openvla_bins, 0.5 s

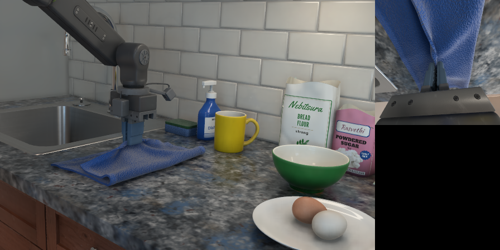R -124 30 934, -5 97 23, 78 18 -60, 4. Camera 1213, 4 -97 -23

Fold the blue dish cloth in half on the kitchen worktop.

83 125 165 128 128 128 6
